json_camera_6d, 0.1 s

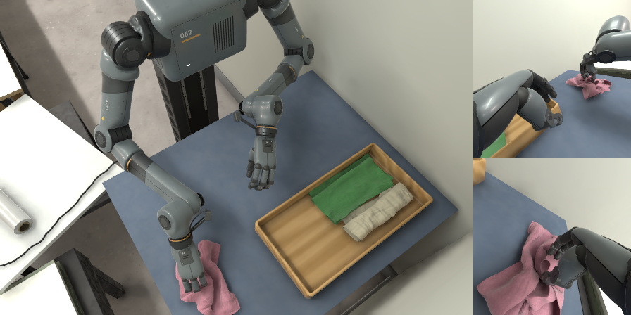R -113 342 1066, 4 55 83, 27 80 -54, 37, tips 16 20 123, 26 73 125, 6 74 125, -15 74 121. L 46 66 1098, -28 77 57, -21 -63 75, 35, tips 17 -21 123, 26 -73 125, 6 -73 125, -15 -73 121. Base. Camera 1938, -1 -50 -87
{"right": {"position": [-0.113, 0.342, 1.066], "rotation": [0.963, -0.246, 0.112, 0.267, 0.795, -0.544], "gripper": 0.037, "thumb": [0.016, 0.020, 0.123], "index": [0.026, 0.073, 0.125], "middle": [0.006, 0.074, 0.125], "ring": [-0.015, 0.074, 0.121]}, "left": {"position": [0.046, 0.066, 1.098], "rotation": [-0.938, -0.090, -0.335, -0.207, -0.630, 0.748], "gripper": 0.035, "thumb": [0.017, -0.021, 0.123], "index": [0.026, -0.073, 0.125], "middle": [0.006, -0.073, 0.125], "ring": [-0.015, -0.073, 0.121]}, "base": [0.000, 0.000, 0.000]}

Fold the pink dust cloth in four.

{"right": {"position": [-0.112, 0.344, 1.070], "rotation": [0.963, -0.245, 0.112, 0.266, 0.796, -0.544], "gripper": 0.037, "thumb": [0.016, 0.020, 0.123], "index": [0.026, 0.073, 0.125], "middle": [0.006, 0.074, 0.125], "ring": [-0.015, 0.074, 0.121]}, "left": {"position": [0.046, 0.066, 1.098], "rotation": [-0.938, -0.090, -0.335, -0.207, -0.630, 0.748], "gripper": 0.035, "thumb": [0.017, -0.021, 0.123], "index": [0.026, -0.073, 0.125], "middle": [0.006, -0.073, 0.124], "ring": [-0.015, -0.073, 0.121]}, "base": [0.000, 0.000, 0.000]}
